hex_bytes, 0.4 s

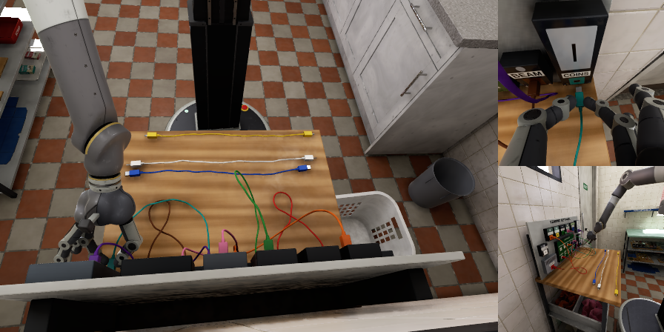R -238 696 120, -2 74 -68, -100 3 7, 11, tips 0 -20 176, 30 93 177, 0 14 178, -30 93 177. Camera 1565, 10 88 47, 99 -11 0

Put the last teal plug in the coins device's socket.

8427D583581D826818FF6800800800800800800800800800800800800
